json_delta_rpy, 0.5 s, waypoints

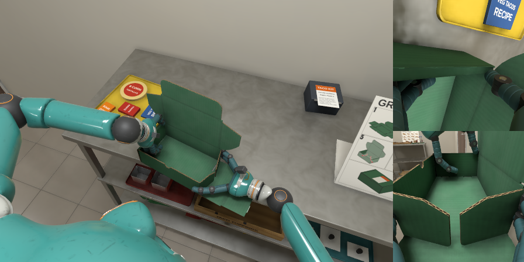R 432 -52 904, 20 97 -14, 98 -19 3, 126, tips 0 -84 140, 12 76 145, -12 75 146. L 487 146 923, 58 -2 -81, 81 6 58, 66, tips 0 43 145, 12 -41 146, -12 -39 147. Base. Camera 25 -158 1633, 58 21 -79, 34 -94 0

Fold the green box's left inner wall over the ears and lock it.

{"right": {"position": {"x": 1.9, "y": 0.7, "z": 0.0}, "rotation": {"roll": -0.3, "pitch": -0.2, "yaw": -0.1}, "thumb": {"thumb_x": 0.0, "thumb_y": 0.8, "thumb_z": -0.1}, "index": {"index_x": 0.0, "index_y": 0.1, "index_z": 0.5}, "middle": {"middle_x": 0.0, "middle_y": -1.5, "middle_z": 0.4}}, "left": {"position": {"x": 0.5, "y": 4.4, "z": -10.0}, "rotation": {"roll": -0.6, "pitch": 1.9, "yaw": 2.0}, "grip": 0.40, "thumb": {"thumb_x": 0.0, "thumb_y": -8.8, "thumb_z": 1.9}, "index": {"index_x": 0.0, "index_y": 1.2, "index_z": 0.5}, "middle": {"middle_x": 0.0, "middle_y": -0.6, "middle_z": 0.0}}, "base": {"forward": 0.1, "left": 0.1, "turn_left": 0.0}}
